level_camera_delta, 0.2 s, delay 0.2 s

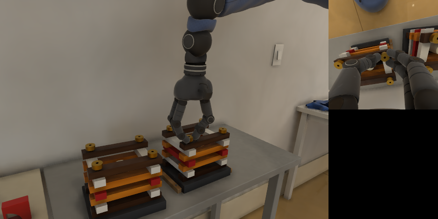R 84 277 627, -1 100 0, -96 -1 -29, 12, tips 0 -17 176, 15 18 177, -15 17 177. Base. Camera 456, 1 31 95, 100 -2 0

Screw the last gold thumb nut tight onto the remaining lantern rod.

R500499498499587501499t500499500i500501500m500501500 B500500500
